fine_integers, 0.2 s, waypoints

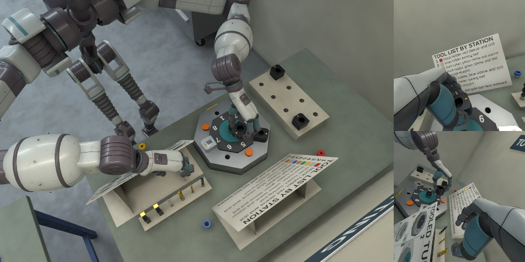R 717 -157 291, 1 0 -100, 64 77 1, 46, tips 21 25 153, 34 91 155, 9 91 155. L 747 159 195, 7 -20 -98, -100 -7 -6, 44, tips 23 -25 153, 34 -90 154, 9 -90 154. Base. Camera 1031 -276 1164, -37 28 -89, 71 70 -7
71651,-15705,29145,10728,29462,57,4588,2084,2485,15304,3401,9113,15502,944,9114,15472,74734,15868,19534,22044,-20768,2925,4450,2256,-2521,15319,3357,-9020,15449,912,-9001,15410,0,0,0

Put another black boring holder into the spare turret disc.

71583,-15709,29120,10729,29462,69,4680,2098,2445,15329,3388,9157,15516,947,9118,15473,75301,11051,20136,24651,-17150,3689,3033,2507,-4635,14897,3260,-7935,15232,862,-8145,15141,19,15,1
